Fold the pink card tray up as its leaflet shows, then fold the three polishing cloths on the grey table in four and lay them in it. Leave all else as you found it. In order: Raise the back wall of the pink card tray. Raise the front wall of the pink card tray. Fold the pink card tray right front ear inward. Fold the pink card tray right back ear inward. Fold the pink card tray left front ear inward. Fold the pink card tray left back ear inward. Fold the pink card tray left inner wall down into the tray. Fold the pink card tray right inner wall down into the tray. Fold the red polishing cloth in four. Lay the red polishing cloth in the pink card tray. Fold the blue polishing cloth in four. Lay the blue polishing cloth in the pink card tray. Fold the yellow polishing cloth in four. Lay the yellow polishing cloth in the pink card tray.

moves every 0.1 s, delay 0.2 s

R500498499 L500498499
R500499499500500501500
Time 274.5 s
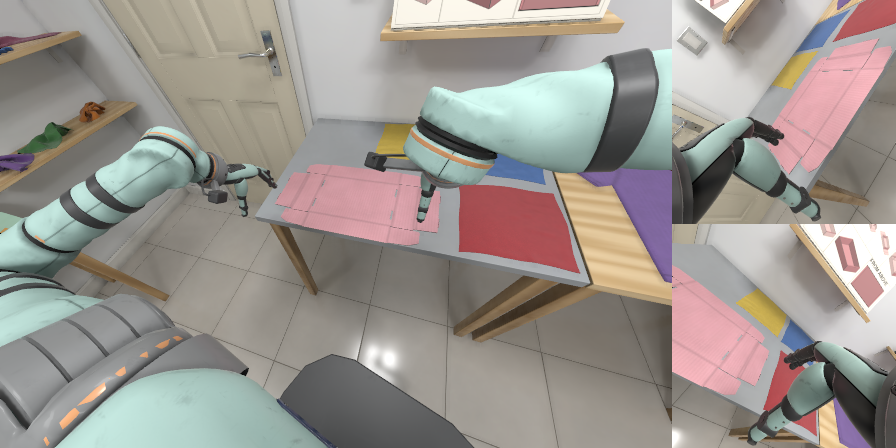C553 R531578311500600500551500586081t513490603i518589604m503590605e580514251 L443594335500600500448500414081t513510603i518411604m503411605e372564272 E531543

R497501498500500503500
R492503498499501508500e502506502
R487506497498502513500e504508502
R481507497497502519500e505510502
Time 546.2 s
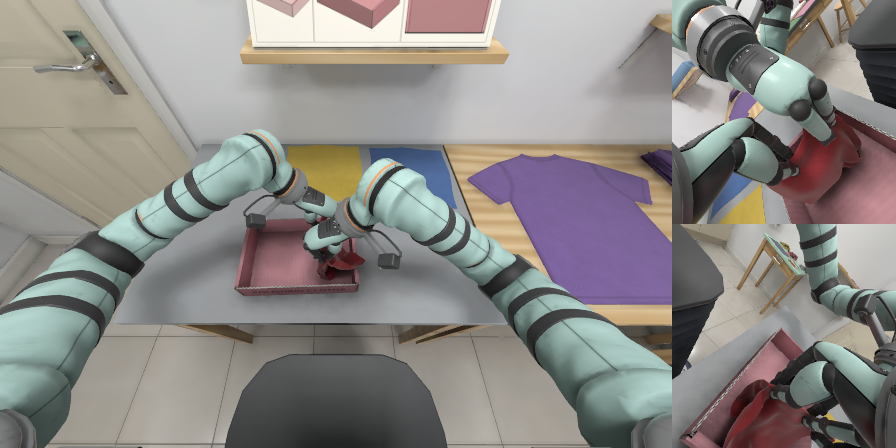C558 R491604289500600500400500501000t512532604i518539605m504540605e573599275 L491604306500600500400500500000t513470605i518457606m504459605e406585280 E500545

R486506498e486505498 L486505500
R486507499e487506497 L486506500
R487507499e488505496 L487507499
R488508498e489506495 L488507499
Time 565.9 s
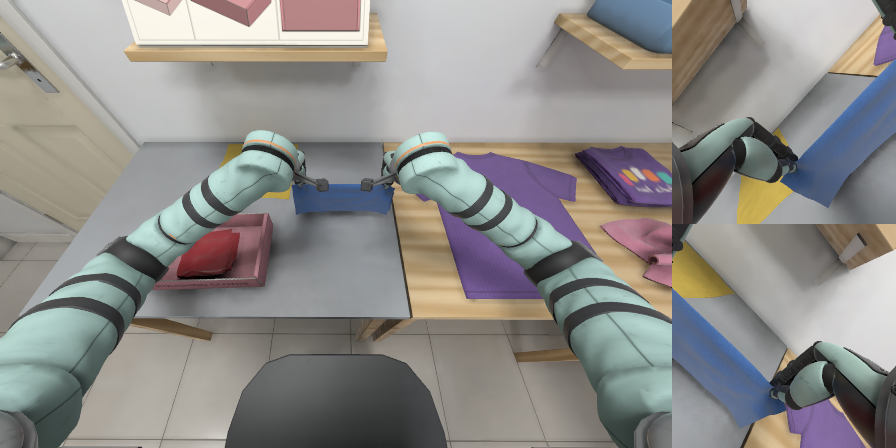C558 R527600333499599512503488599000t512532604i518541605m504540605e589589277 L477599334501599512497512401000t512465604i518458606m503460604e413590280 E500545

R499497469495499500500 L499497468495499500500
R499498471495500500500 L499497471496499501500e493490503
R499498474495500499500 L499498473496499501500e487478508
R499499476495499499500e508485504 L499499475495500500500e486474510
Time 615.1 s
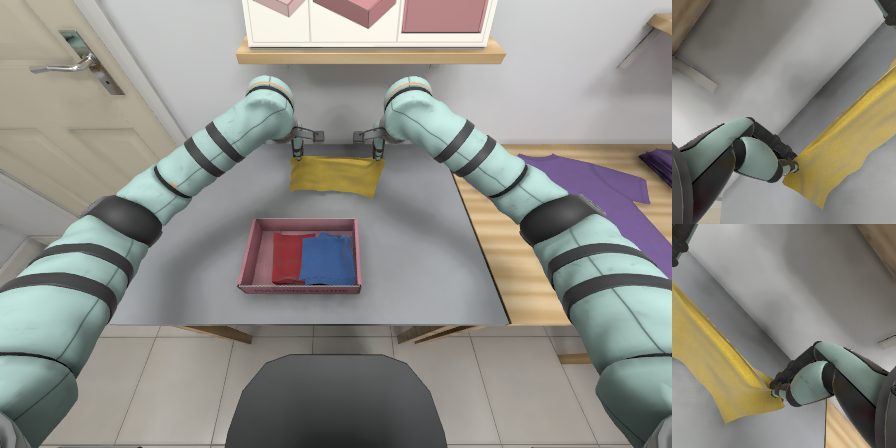C558 R526598355499600501500499600000t511535604i518538604m503539604e582573288 L476597356500600500499500400000t514466604i519455606m504459604e416575290 E500545

R541498494 L540497494
R542498494 L541497494
R541498495 L540498494
R539498495 L537498495
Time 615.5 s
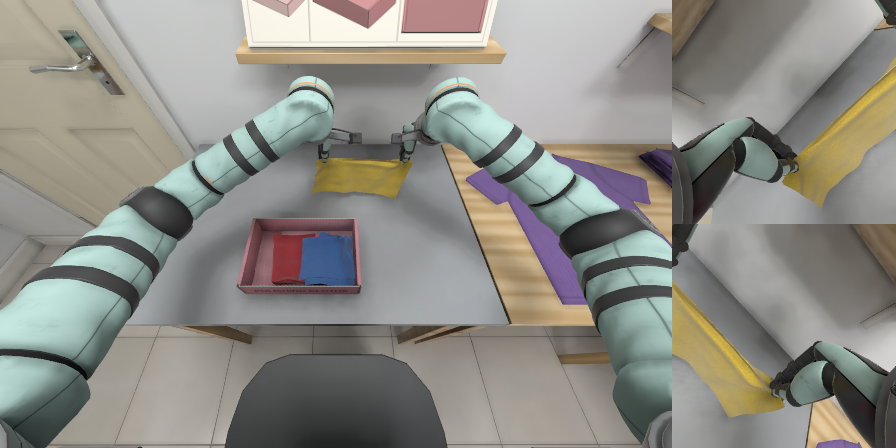C558 R543597353499600500500500600000t511535604i518538604m503539604e595573281 L493597353500600500499500400000t514466604i519455606m504459604e429574293 E500545

R535498495 L534498495
R531499495 L530499494
R529500494 L527499494
R526500494 L524499495
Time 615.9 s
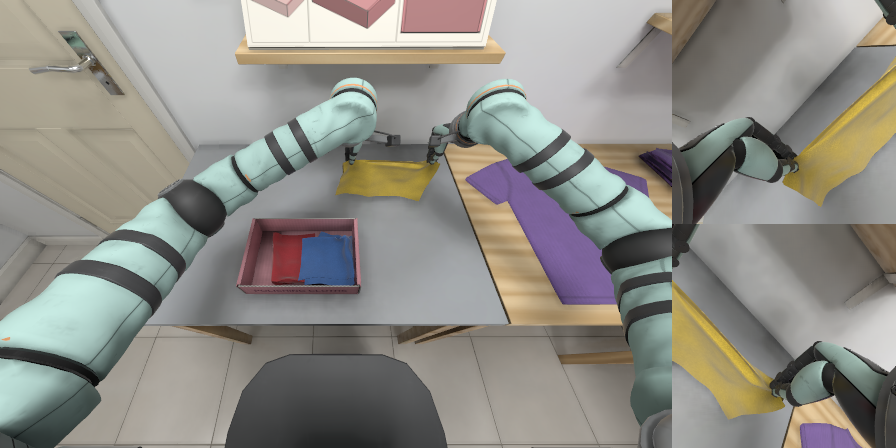C558 R558597351499600500500500600000t511536604i518538604m503539604e605572274 L509597351500600500499500400000t514466604i519455606m504459604e443571294 E500545

R523500495 L522501495
R519501496 L518501495
R516500497 L514501496
R512500497 L510500497
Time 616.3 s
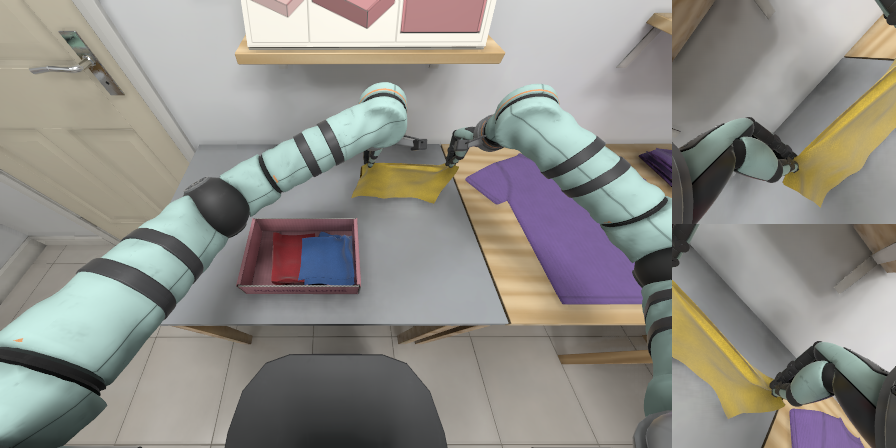C558 R569598349499600500500500600000t511536604i518538604m503540605e612571267 L520598349500600500499500400000t514466604i519455606m504459604e453570293 E500545

R509500497 L508499497
R505500498 L504499497
R503499498 L501499498
L500499499
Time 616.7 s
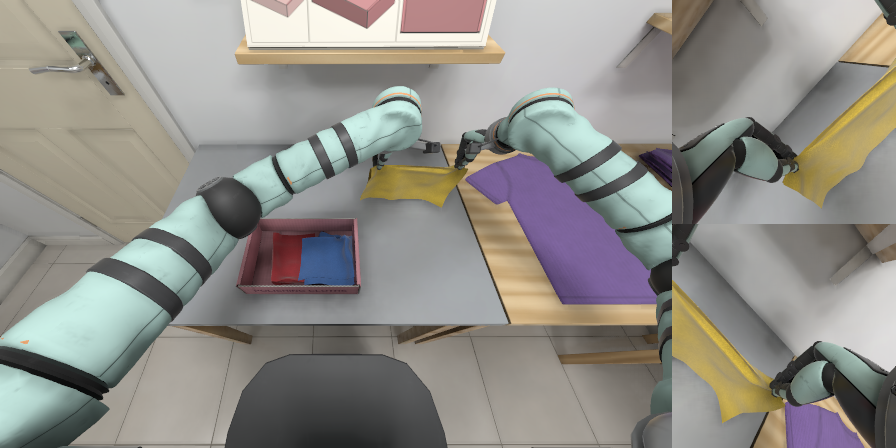C558 R574599348499600500500500600000t511536604i518538604m503540605e614571264 L525598348500600500499500400000t514466604i519455606m504459604e458569292 E500545

hold
hold
hold
hold
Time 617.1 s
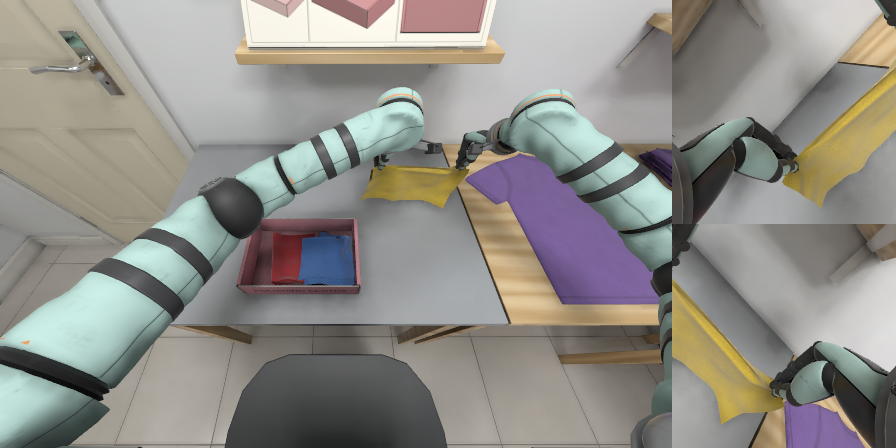C558 R575599348499600500500500600000t511536604i518538604m503540605e615570263 L525599348500600500499500400000t514466604i519455606m504459604e458569292 E500545

hold
hold
hold
hold
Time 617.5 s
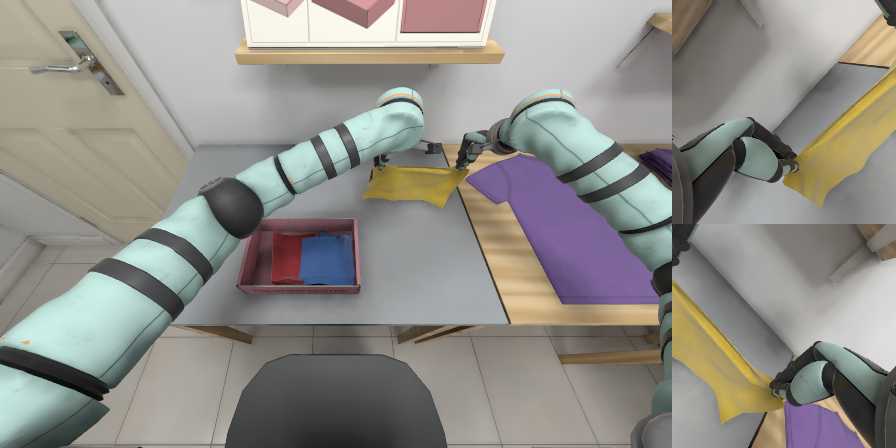C558 R575599348499600500500500600000t511536604i518538604m503540605e615570263 L525599348500600500499500400000t514466604i519455606m504459604e458569292 E500545

hold
R500498498 L498499497
R500498497 L498499496
R499499494 L498500494e498499501
R499500491 L498500491
R500502489 L498501489
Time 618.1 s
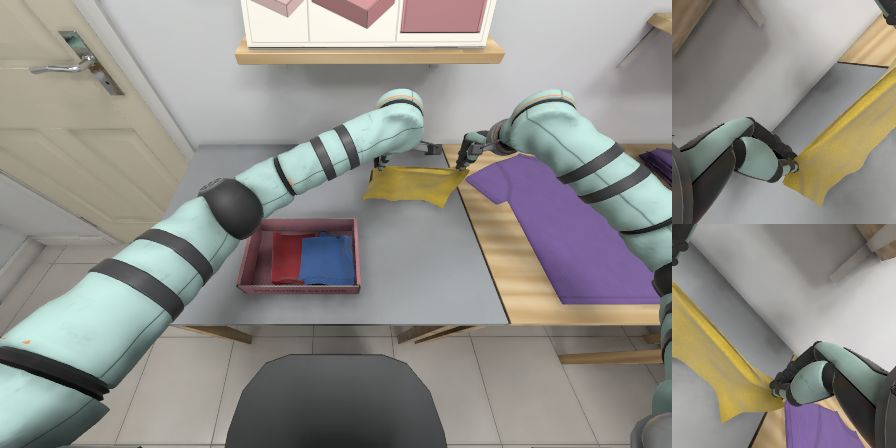C558 R575599347499600500500500600000t511536604i518538604m503540605e615570263 L525599348500600500499500400000t514466604i519455606m504459604e458569292 E500545

R500503487 L499503487
R500504485 L499504485
R500504484 L498505484
R499505484 L498505484
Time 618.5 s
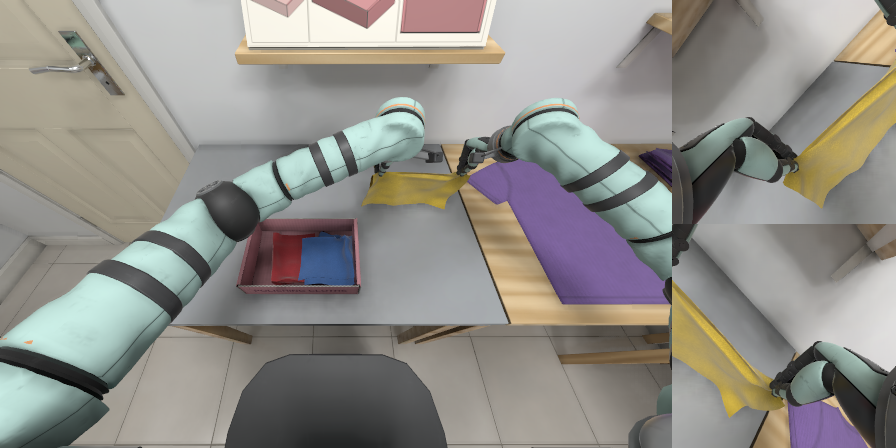C558 R575601343499600500500500600000t511536604i518538604m503540605e617571260 L525600344500600500499500400000t514466604i519455606m504459604e456571292 E500545

R499506485 L498507484
R500507485 L498507484
R500508485 L499508485
R500508485 L499508485
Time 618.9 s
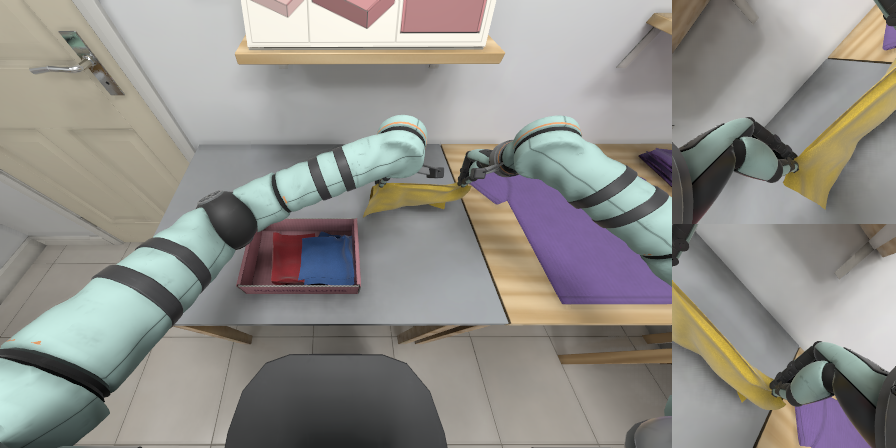C558 R575603337500600500500500600000t511536604i518538604m503540605e620571255 L525603337500600500499500400000t514466604i519455606m504459604e455575291 E500545

R500508485 L498508485
R499509486 L498509486
R499509487 L498510486
R500509487 L499510487
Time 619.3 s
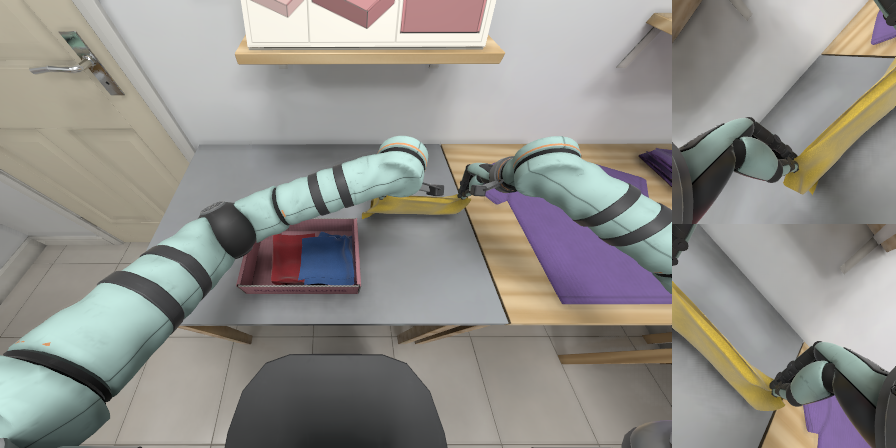C558 R575608331499600500500500600000t511536604i518538604m503540605e622571250 L525607331500600500499500400000t514466604i519455606m504459604e453580289 E500545

R500510487 L499510487
R500510486 L499510487
R500510486 L498510487
R499510487 L498510487e498506497
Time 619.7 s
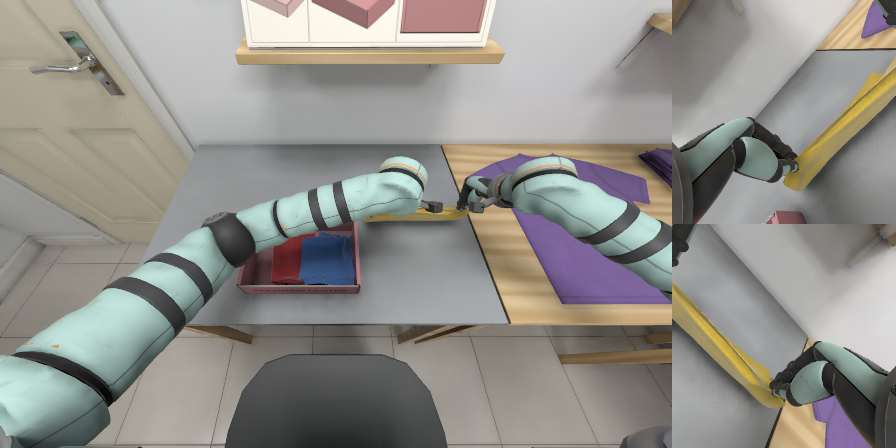C558 R575613326500600500500500600000t511536604i518538604m503540605e624572246 L525612326500600500499500400000t514466604i519455606m504459604e453584287 E500545

R499510487 L498510486e498506497
R500510487 L498510486e498507496
R500510487 L499510487
R500510487 L499510487
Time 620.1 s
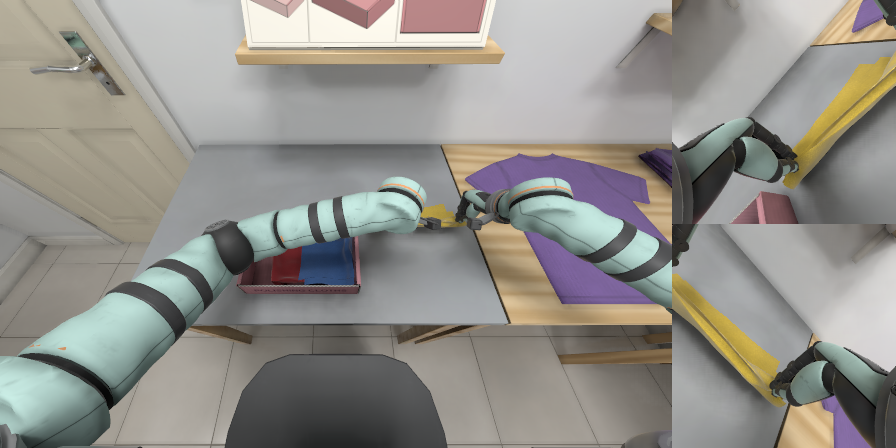C558 R574618320499600500500500600000t511536604i518538604m503540605e625574241 L525617321500600500499500400000t514466604i519455606m504459604e452588286 E500545

R500509487 L499509487
R500508487 L499509487
R499508487 L498508487
R499507488 L498507487
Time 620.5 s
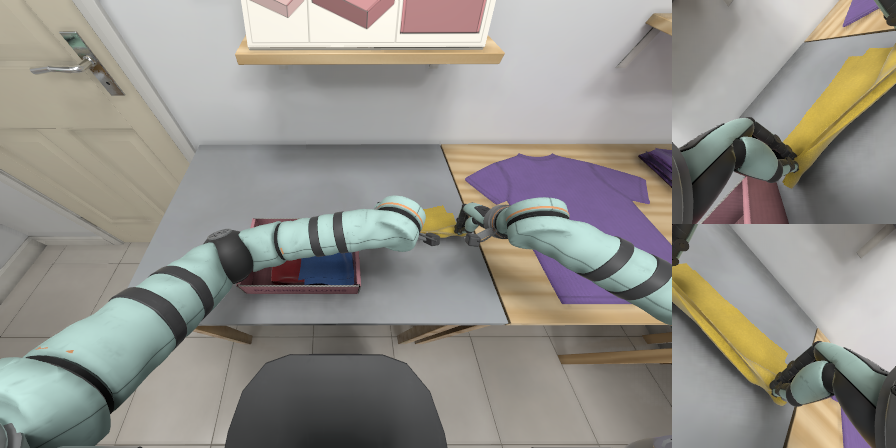C558 R575623315499600500500500600000t511536604i518538604m503540605e626575237 L525622315500600500499500400000t514466604i519455606m504459604e451591283 E500545

R500505488 L499506487
R500504489 L499504489
R500503491 L499503491
R500502493 L499502493
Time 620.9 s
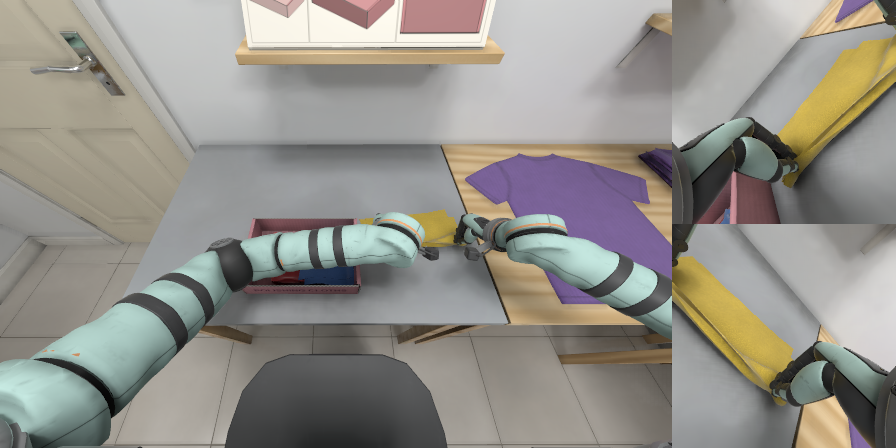C558 R574626310499600500500500600000t511536604i518538604m503540605e627576233 L525626310500600500499500400000t514466604i519455606m504459604e451595281 E500545

R500501495 L499501494
R500500496
R500499497 L498499497
L498499498
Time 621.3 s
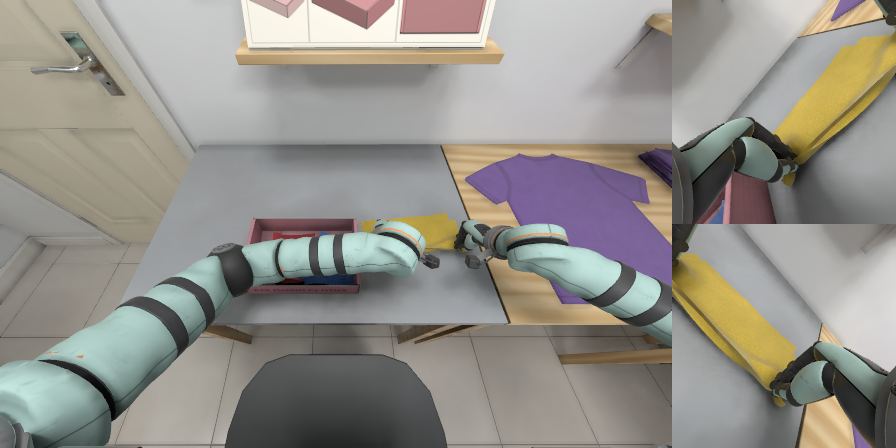C558 R574628307499600500500500600000t511536604i518538604m503540605e627576231 L525628307500600500499500400000t514466604i519455606m504459604e451597280 E500545

hold
hold
hold
Rt508538475i496476483m501487492 Lt505462474i496530482m500512492
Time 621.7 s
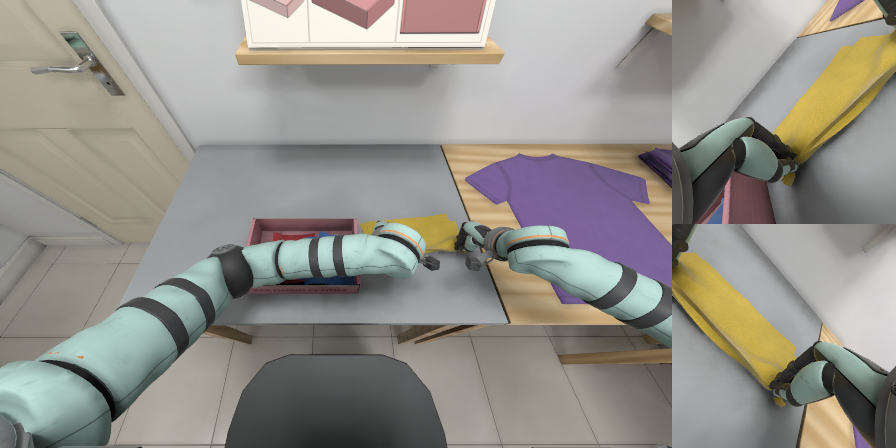C558 R574628307499600500500500600000t511536604i518538604m503540605e627576230 L525628307500600500499500400000t514466604i519455606m504459604e451597279 E500545

Rt505524488i498491495m501498497 Lt502476487i498516491m500502497
Rt502496499i500512501m500514500 Lt499504499i499493499m499485501
Rt501478501i501525502m500524501 Lt499520500i500481499m499479501
Rt501474501i498526500m500522500 Lt499525501i500479499m500480501
Ri498519499m500515500 Lt499520501i500484500m500486500
Rt500492500i498507499m500505500 Lt500508500i500494500m500494500
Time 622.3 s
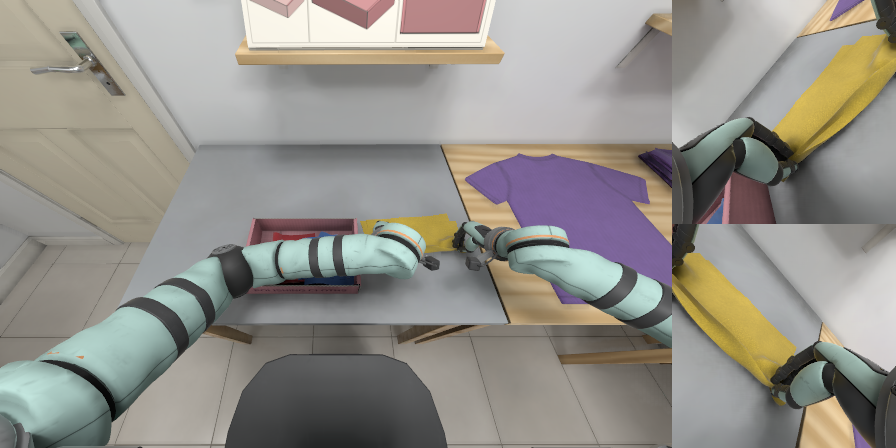C558 R575628307500600500500500600007t512531604i519549606m504552605e627576230 L525628307500600500499500400009t513469603i517449605m503447605e451597279 E500545

hold
Lt500499500i500501500
Rt500501500
hold
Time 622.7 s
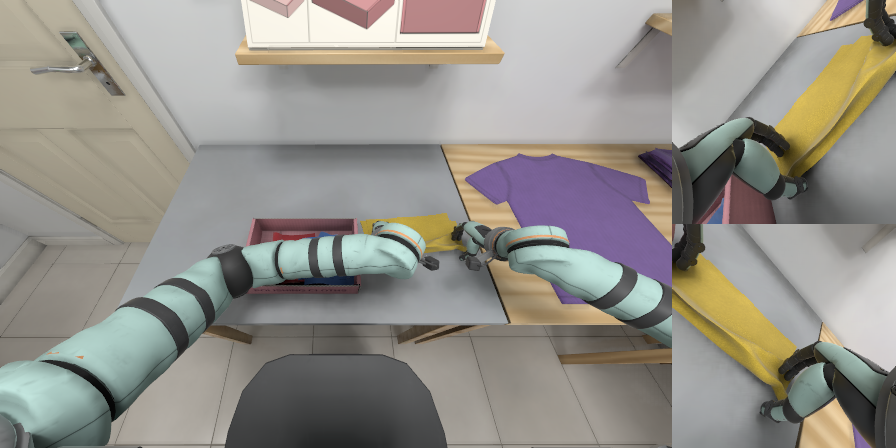C558 R575628307500600500500500600041t513513605i517566605m504566605e627576230 L525628307500600500499500400040t513487604i518434605m503434605e451597279 E500545

R499498498 L499498498
R499498497
R499498497 L499498497
R499498497 L500498497
R499498497 L500498496
R499498496 L499498496
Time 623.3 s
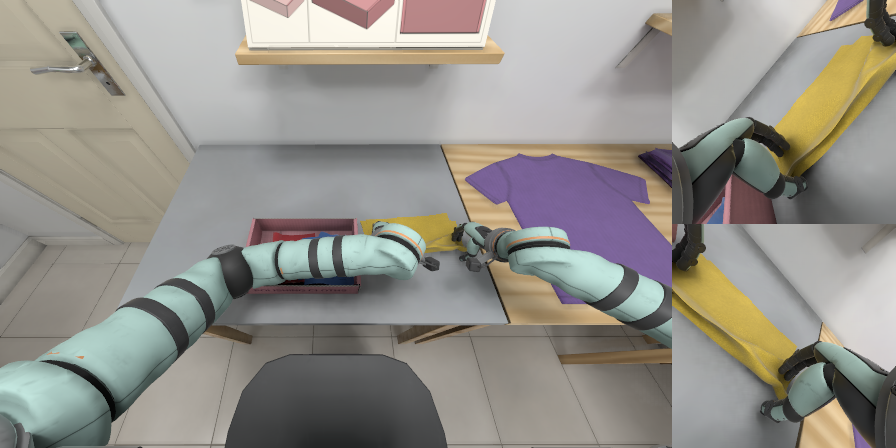C558 R575628306500600500500500600040t513513605i517566605m504566605e627575230 L525628306500600500499500400040t513487604i518434605m503434605e451597279 E500545

R499497496 L499498496
R499496495 L499497496
R499495494 L499495495e501498501
R500493494 L499494494
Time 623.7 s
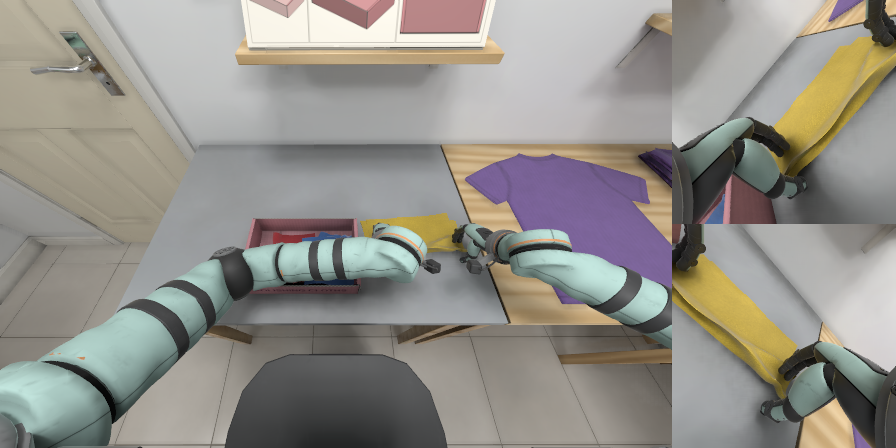C558 R574628305500600500500500600040t513513605i517566605m504566605e628575229 L525627305500600500499500400040t513487604i518434605m503434605e451598278 E500545

R500491494 L499492494
R499490494 L499490494
R499489495 L500489495
R499489497500498500500 L501490495500502500500
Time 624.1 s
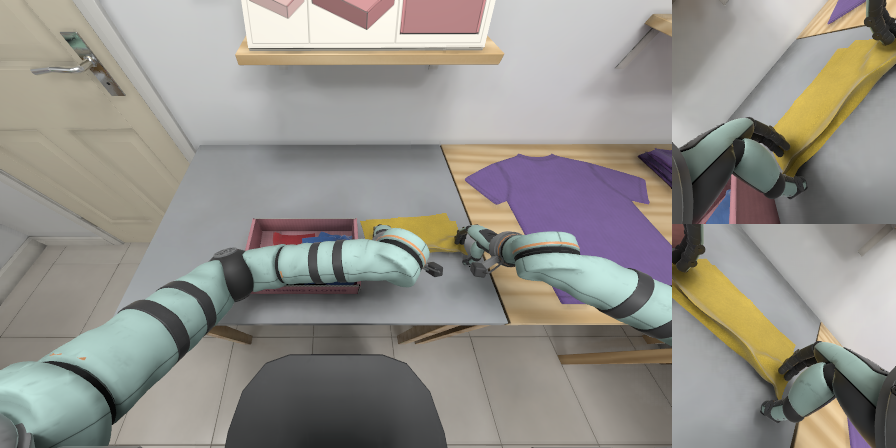C558 R575625303499600500500500600040t513513605i517566605m504566605e629572228 L525626303500600500499500400040t513487604i518434605m503434605e451598278 E500545

R498489501500491500500 L501489497500507500500
R498488505500485499500 L502488498500512500500
R497487509500482500500 L503488499500516500500
R496487512500482500500 L504488499500517500500
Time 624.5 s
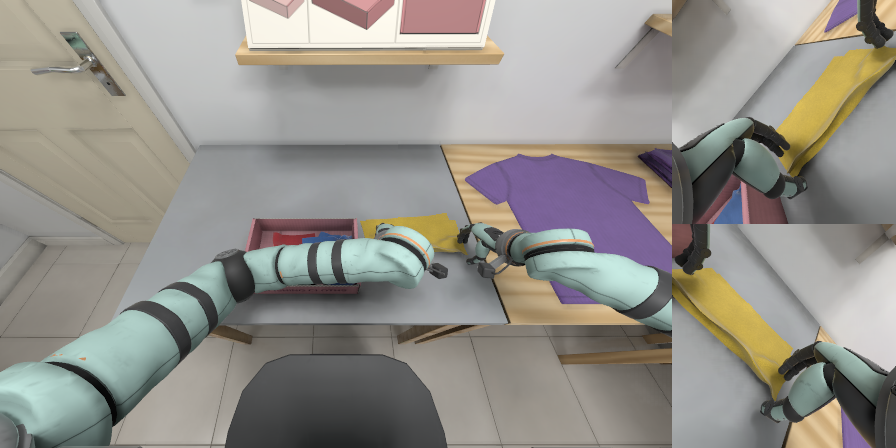C558 R574621302500600500494500600040t513513605i517566605m504566605e630567228 L525622302500600500495500400040t513487604i518434605m503434605e452598278 E500545

R496487514500482500500 L506487499500518500500e492484513
R495488515500482500500 L506488499500518500500e492485512
R494490514500482500500 L506489499500518499500e493488509
R493492513500482501500 L507491499500517499500
